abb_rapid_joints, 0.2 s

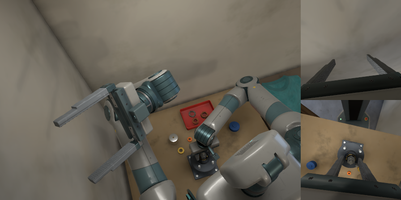R joints 60 20 -92 136 -119 101 122, 326 -39 155, 0 -1 -100, 15 99 0, 58. L joints 91 0 -26 125 -111 -83 -166, 238 323 946, -36 88 30, -60 3 -80, 128. Torso joints 856. Camera -9 213 1379, 53 -12 -84, -45 -88 -16
T_ROB_R: MoveAbsJ [60.4,19.9,-92.4,135.8,-118.8,101.4,122.4], vmax, fine, tool0;
T_ROB_R: g_MoveTo 57.8;
T_ROB_L: MoveAbsJ [90.9,-0.3,-25.7,125.2,-111.2,-82.8,-165.9], vmax, fine, tool0;
T_ROB_L: g_MoveTo 128.0;
Set_torso [856.3];

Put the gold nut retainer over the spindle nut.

T_ROB_R: MoveAbsJ [64.1,19.7,-92.7,137.4,-115.4,99.9,124.2], vmax, fine, tool0;
T_ROB_L: MoveAbsJ [90.8,-0.3,-25.8,125.3,-111.2,-82.8,-165.9], vmax, fine, tool0;
Set_torso [857.3];
